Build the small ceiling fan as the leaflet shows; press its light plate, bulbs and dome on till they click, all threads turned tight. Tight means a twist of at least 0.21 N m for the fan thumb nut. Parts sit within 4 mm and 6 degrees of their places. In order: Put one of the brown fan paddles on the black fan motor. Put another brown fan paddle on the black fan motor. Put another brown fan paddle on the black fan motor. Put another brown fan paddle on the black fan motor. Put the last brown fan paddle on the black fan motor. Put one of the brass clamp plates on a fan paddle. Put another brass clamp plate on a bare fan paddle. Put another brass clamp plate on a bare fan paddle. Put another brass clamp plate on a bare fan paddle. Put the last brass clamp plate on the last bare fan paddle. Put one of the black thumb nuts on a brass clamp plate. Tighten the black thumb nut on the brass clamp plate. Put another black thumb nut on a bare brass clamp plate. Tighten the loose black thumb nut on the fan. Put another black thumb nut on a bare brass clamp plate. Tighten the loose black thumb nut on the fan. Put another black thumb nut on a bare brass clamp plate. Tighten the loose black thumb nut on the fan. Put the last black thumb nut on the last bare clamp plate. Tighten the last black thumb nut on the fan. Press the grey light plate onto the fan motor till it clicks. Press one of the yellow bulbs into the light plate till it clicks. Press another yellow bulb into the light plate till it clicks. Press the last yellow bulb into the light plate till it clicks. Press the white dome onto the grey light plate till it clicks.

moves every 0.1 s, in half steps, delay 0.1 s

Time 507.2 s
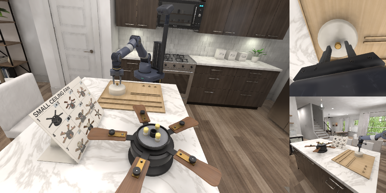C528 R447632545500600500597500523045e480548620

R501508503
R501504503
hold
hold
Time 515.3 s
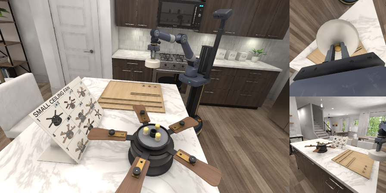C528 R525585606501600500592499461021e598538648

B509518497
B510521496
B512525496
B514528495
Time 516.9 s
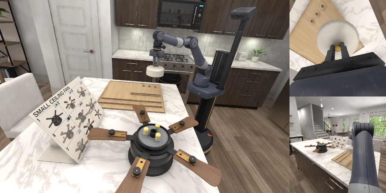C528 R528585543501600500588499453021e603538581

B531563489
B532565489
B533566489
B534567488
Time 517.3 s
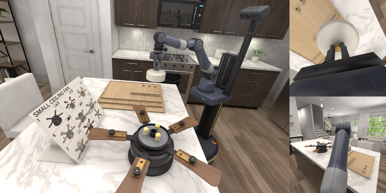C528 R527585516501600500587499451021e604538553

B534567488
B533567489
B533567489
B534567489
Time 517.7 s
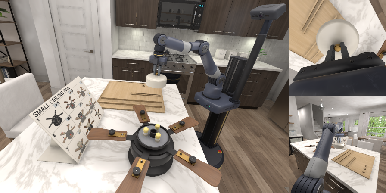C528 R526585489501600500585499447021e604538523

B533566488
B533566488
B533565489
B532563490
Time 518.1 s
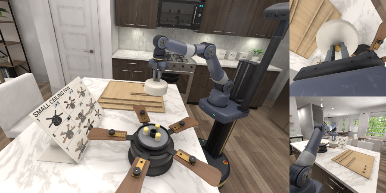C528 R523585462501600500583499444021e603538493

B531562489
B530561489
B529559490
B528557491
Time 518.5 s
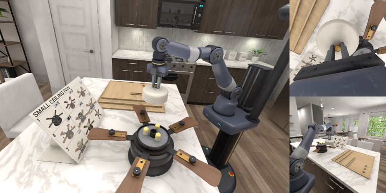C528 R520585436501600500581499442021e601538465

B527554491
B526552491
B525550491
B523546492
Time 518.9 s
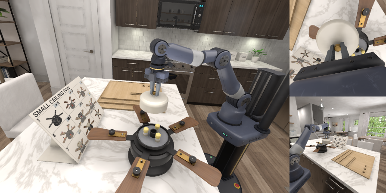C528 R517585415501600500580499440021e598538440

B522543493
B520540493
B518537493
B516534494
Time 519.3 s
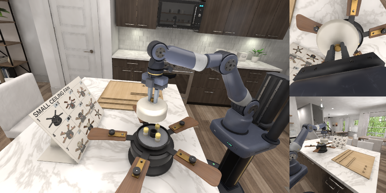C528 R514585398501600500578499438021e595538421

B514529495
B513526496
B511522496
B509518497
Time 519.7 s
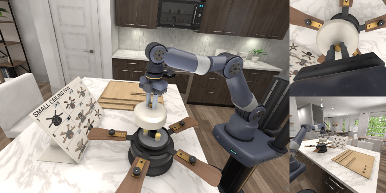C528 R512585386501600500577499437021e593538407

B507514498
B505511498
B503506499
hold
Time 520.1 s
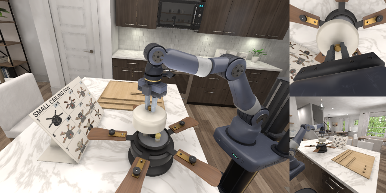C528 R511585381501600500577499436021e592538400

hold
hold
hold
R504498500
R520504497500498500500
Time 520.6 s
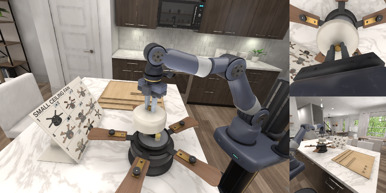C528 R511585381501600500577499436021e592538400

R533514493500494500500
R533530493
R525544496502498501500
R514544499500498500500
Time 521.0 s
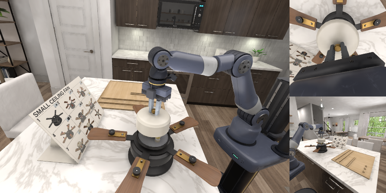C528 R516589379501600500579499438021e597533400

R507532499
R502514501
hold
hold
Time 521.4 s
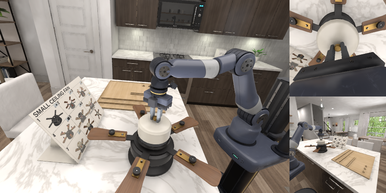C528 R517597379501600500579499439021e599532400

hold
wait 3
R503506504501500503500
R503516506
R504520505501500503500
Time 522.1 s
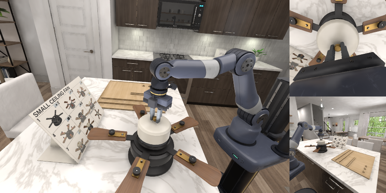C528 R517598379500600500579500439021e599532400

R503518504
R502512501
R502508501
R502506501
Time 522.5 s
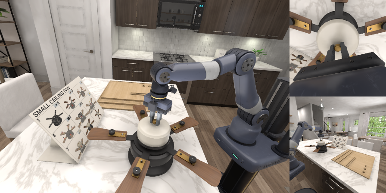C528 R517602379500600501579501439021e599531400

hold
R504500502
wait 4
R502506501
R502514501
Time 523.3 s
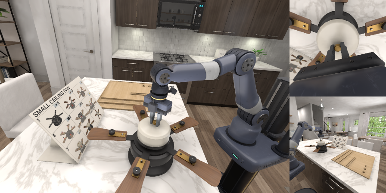C528 R517603379500600501579501439021e599531400

R502520501
R501526503
R501530503
R501534503
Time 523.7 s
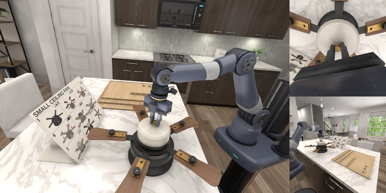C528 R517603379499600500579501439021e599531400

R501536503
R501538503
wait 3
R503528504
R503520504
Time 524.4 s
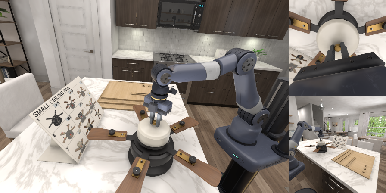C528 R517603379498600500579501439021e599531400

R504512502
R504506502
R504502502
R503498504
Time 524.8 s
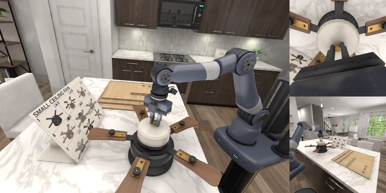C528 R517603379499600500579501439021e600531400

R503496504
R501494503
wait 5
R504496502500500500515
hold
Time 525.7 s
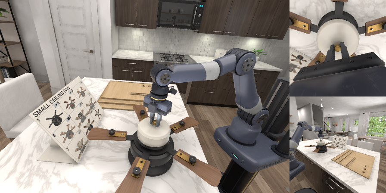C528 R517603379499600501579501439021e599531400

hold
hold
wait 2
R501494503
R502486501
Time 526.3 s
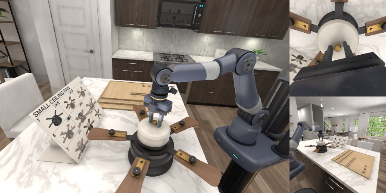C528 R517603379499600501579501439036e599531400

R507474504500500500540
R516462504500500500540
R531448510500500500540
R551440515
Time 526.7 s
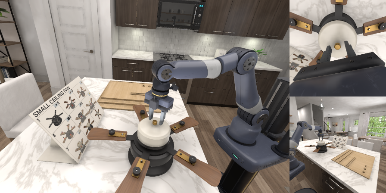C528 R519598380499600501579501439049e601530400

R561444518
R555454517
R543466512
R533476511
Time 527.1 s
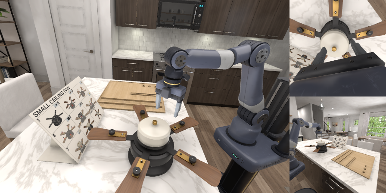C528 R530586382499600501579501439080e613522403

R521486507
hold
hold
hold
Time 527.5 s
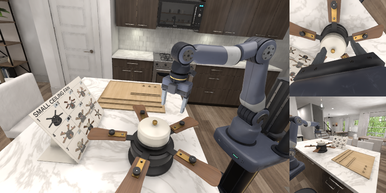C528 R535583384499600501579501439080e617520405

hold
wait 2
R499498502
hold
hold
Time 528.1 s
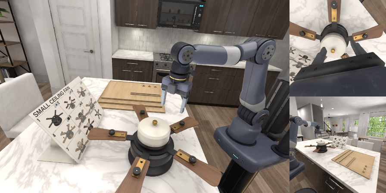C528 R534583384499600501579501439080e617520405

hold
hold
hold
hold
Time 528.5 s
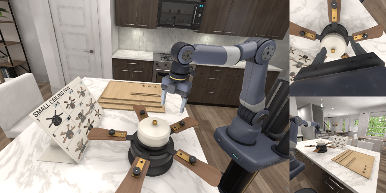C528 R534583384499600501579501439080e617520405

hold
hold
hold
hold
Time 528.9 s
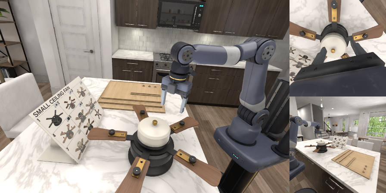C528 R534583384499600501579501439080e617520405

done
